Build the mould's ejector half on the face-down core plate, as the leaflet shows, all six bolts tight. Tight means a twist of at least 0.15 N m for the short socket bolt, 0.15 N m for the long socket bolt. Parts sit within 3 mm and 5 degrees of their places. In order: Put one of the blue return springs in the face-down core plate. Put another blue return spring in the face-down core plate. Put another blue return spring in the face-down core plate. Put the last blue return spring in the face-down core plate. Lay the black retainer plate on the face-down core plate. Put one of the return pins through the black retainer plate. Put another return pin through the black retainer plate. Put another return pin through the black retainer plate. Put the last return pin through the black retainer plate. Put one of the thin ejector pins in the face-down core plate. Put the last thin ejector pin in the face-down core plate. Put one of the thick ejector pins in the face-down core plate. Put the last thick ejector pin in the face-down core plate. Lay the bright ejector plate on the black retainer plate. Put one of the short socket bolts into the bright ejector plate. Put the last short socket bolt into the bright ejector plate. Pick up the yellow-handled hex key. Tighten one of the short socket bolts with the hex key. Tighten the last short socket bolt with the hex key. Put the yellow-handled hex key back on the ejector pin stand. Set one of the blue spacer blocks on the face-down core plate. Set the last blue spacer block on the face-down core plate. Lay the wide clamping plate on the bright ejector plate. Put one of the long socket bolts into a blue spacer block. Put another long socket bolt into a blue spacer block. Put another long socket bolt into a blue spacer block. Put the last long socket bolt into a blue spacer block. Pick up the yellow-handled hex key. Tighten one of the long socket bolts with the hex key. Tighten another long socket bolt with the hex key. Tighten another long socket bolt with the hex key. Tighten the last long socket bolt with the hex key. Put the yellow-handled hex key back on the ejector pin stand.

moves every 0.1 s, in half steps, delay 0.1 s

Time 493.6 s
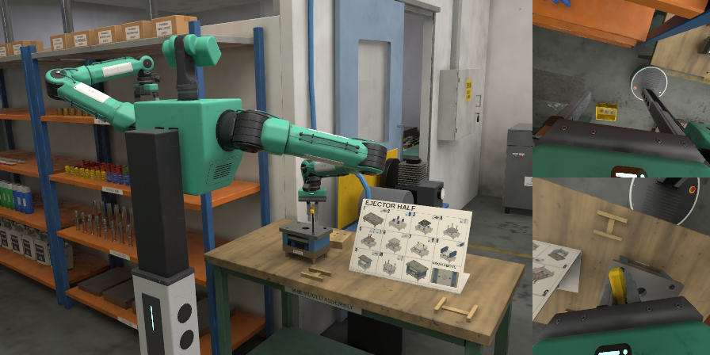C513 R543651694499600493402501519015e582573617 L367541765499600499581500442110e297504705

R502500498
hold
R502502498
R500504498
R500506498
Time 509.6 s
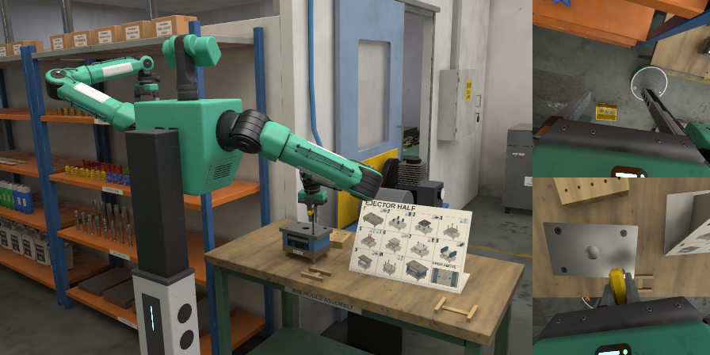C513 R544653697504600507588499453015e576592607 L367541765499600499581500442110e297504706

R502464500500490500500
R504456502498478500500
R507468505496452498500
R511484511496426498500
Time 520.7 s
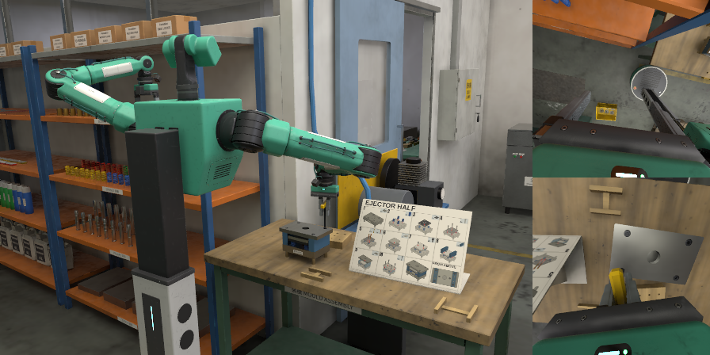C513 R557652711497600493408500539015e580578626 L367541765499600499581500442110e297504705

R498500500498534500500
R496498500500568500500
R494498503500598500500
R496498502500612500500
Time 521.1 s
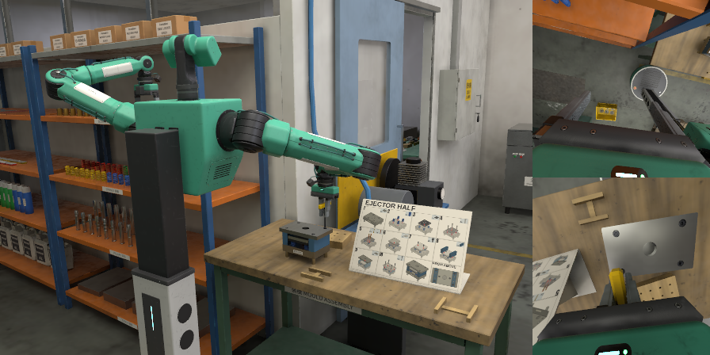C513 R557652711495600494429500571015e579579625 L367541765499600499581500442110e297504705

R496498504502614500500e499510488
R498498504502616500500
R500498504500614502500
R500498504500616502500
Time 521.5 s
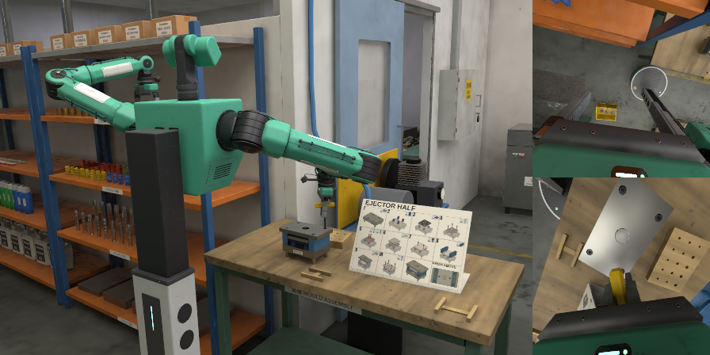C513 R556652713492600500508500600015e579582623 L367541765499600499581500442110e297504705

R502500504500614500500
R504500504500614500500
R504500502500616500500
R506498499500616500500
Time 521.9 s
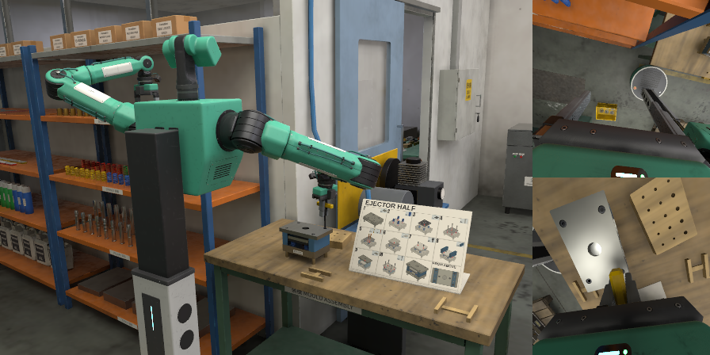C513 R557652714495600506581500558015e578586620 L367541765499600499581500442110e297504705

R506498499500614500500
R506498497500616502500
R506498495500616500500
R505498493500614500500
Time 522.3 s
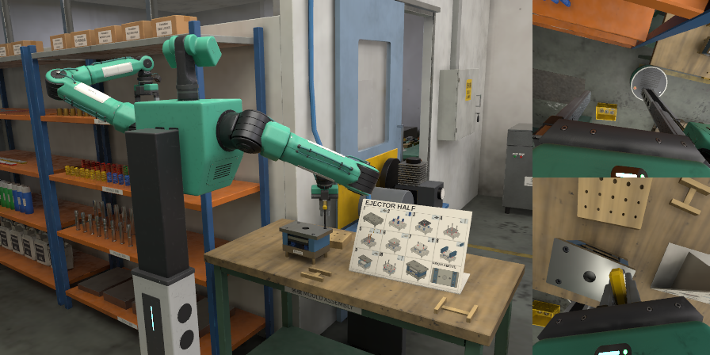C513 R558652714503600507594499466015e575592619 L367541765499600499581500442110e297504705

R505498493500616500500
R503498492500616502500
R503498492500614502500
R501498490500614502500
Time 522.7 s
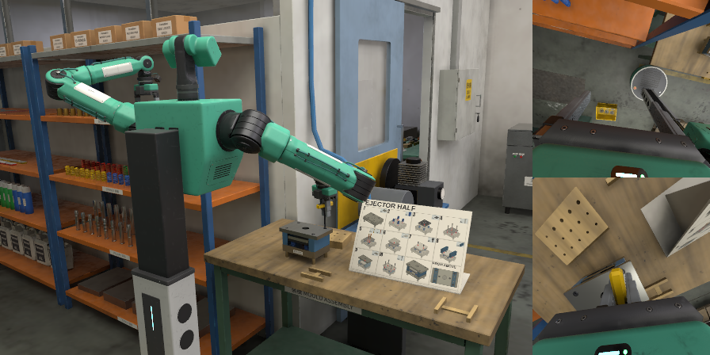C513 R559652713508600503544500410015e572596619 L367541765499600499581500442110e297504705

R499498490500616500500
R499498490500616500500
R497498492500614502500
R497498492500616502500
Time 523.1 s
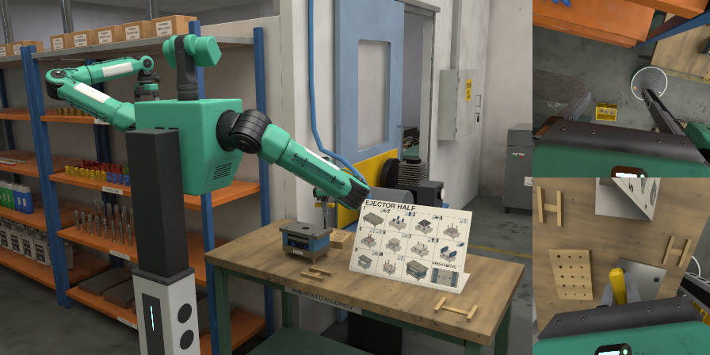C513 R559652711508600496460500408015e568603621 L367541765499600499581500442110e297504705

R495498493500606500500
R497498494502568500500
hold
hold
